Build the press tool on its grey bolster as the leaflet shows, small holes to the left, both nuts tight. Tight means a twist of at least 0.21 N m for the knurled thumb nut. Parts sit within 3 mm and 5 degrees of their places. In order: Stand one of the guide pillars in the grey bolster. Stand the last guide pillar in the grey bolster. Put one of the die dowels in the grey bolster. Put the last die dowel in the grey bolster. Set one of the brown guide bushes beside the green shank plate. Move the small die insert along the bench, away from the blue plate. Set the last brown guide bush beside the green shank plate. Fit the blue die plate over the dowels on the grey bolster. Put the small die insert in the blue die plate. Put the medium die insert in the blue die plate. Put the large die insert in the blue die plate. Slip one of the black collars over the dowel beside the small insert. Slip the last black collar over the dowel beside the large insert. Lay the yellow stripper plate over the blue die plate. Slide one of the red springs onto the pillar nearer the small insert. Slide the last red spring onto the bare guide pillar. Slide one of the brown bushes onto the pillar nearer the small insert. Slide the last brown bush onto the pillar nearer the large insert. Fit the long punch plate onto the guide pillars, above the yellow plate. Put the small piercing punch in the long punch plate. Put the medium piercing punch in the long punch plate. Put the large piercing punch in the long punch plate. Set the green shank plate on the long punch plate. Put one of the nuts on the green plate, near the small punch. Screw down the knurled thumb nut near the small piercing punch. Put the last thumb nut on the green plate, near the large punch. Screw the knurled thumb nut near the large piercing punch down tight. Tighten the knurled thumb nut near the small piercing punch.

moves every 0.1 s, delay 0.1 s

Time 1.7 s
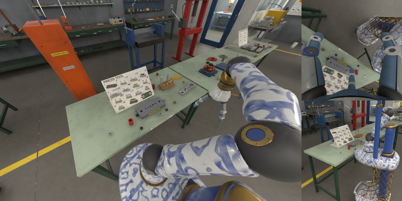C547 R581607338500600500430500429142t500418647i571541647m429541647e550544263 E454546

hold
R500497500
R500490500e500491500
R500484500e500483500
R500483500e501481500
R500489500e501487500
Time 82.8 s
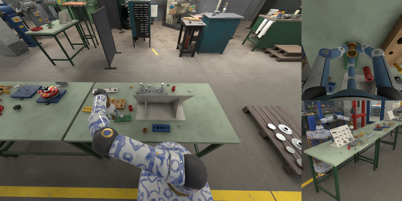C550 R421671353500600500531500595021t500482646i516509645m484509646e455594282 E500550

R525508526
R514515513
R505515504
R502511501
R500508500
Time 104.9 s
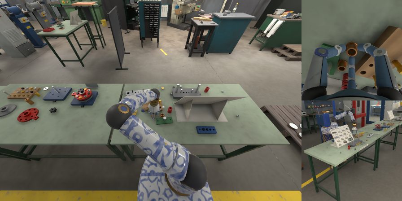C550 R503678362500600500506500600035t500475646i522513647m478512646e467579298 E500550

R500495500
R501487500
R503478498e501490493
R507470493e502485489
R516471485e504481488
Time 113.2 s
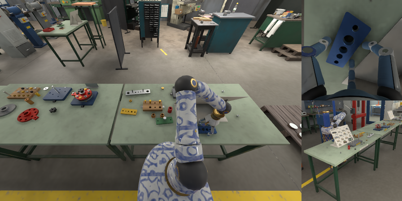C550 R604680335500600500503500600077t500436647i533519647m468519647e536573333 E500550

hold
Rm499501500
Ri500499500
Rt500508500i498498500m502499500
Rt500511500i496497500m504498500
hold
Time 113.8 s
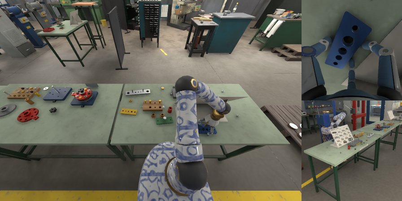C550 R604681336500600500503500600074t500440647i533519646m468519646e537573334 E500550

Rt500502500m504498500
Ri496498500m504498500
Ri496498500m504498500
Ri496498500m504498500
Ri496498500m504498500
Ri496498500m504498500
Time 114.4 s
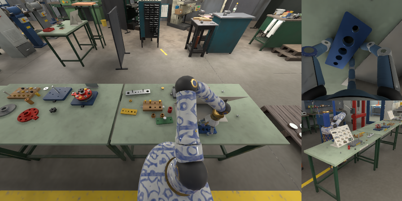C550 R604681336500600500503500600065t500443647i528516646m473516646e537573334 E500550

Ri496498500m504498500
Ri496498500m504498500
Ri496498500m504498500
Ri496498500m503498500
Ri497498500m503497500
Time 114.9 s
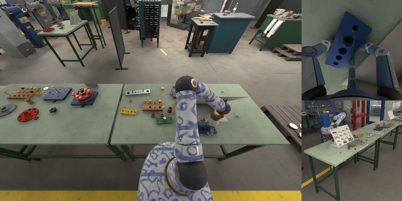C550 R604681335500600500503500600059t500443647i524514646m478513646e537573334 E500550

Ri497498500m503497500
Ri497498500m504497500
Ri497498500
Ri496498500m504497500
Ri501500500m504497500
Ri500499500m501499500
Rt500513500i489493495m512493494
Rt500524498i477486487m523486486
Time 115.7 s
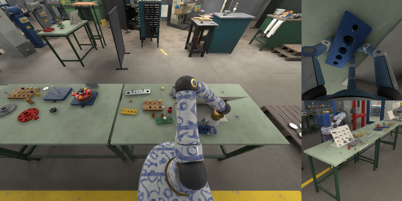C550 R605681336501600500503499600054t500442647i520512647m481512647e536573334 E500550

Rt500532494i470482479m530482478
Rt500532494i478483483m522482483
Rt500534493i486482488m513481488
Rt500532494i488481489m512481489
Rm511480489
hold
R500496500i489480489m510479489e498500500
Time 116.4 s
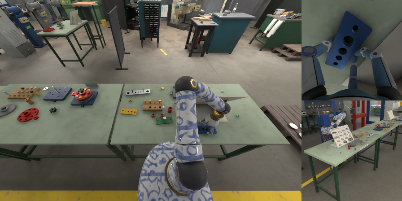C550 R604682335500600500503500600037t500445646i507510642m494510642e536574334 E500550

R500492500e496498499
R500485500i490479489m509478489e494493497
R499477499500502500500
R499472497500507500500
R499468496500512500500i492479489m508478489
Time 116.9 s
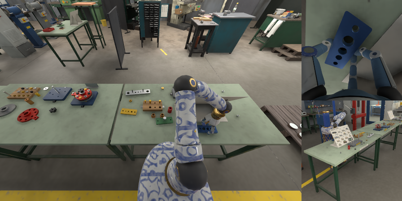C550 R604677335500600501504499600037t500444646i507510643m494510643e534571333 E500550

R499476495499516500500
R498487494499518500500i493479490m507478490e493502501
R498495494499519501500e495506503
R498495495499519501500t500533494i494479490m505478490
R498494494499519500500
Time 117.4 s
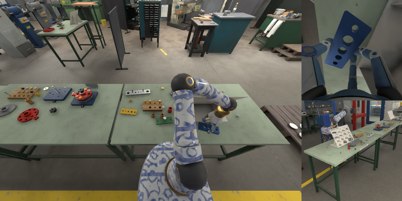C550 R603668333500600501532499595037t500443646i507509643m494509643e531568331 E500550

R498494494499519500500i495479491m504478491
R498494494500519500500
R498494494500519500500i482486484m518485484
R498495494499519501500e496506503
R498495494499519501500
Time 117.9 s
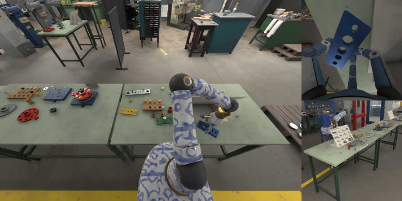C550 R603666330501600501560499580037t500442646i507508643m494508643e528568331 E500550

R498495494499519501500
R498494494499519500500
R498494494499519500500i483483485m517482484
R497495494500519501500
R498494494500519501500e497505502
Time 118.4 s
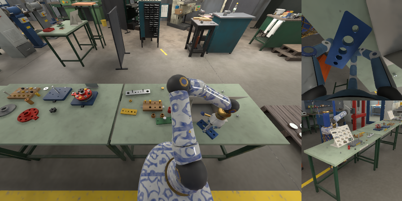C550 R602665327501600500586499551037t500444646i506510642m495510642e526570332 E500550

R498494494499519501500e497506503
R498495494499519501500
R498494494500519500500
R498494494500519500500
R498494494500519501500
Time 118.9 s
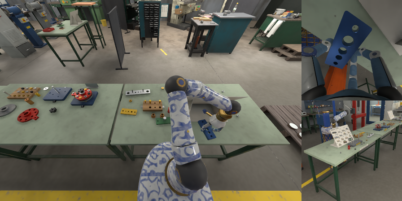C550 R601663324501600500598499517037t500444646i506510642m495510642e524572332 E500550

R498494494500519501500e499505502
R498494494500519501500e497506502
R497495494499519501500i484482485m516482484e497505502
R498495494500519501500e499502501
R498494494500519501500e499501501
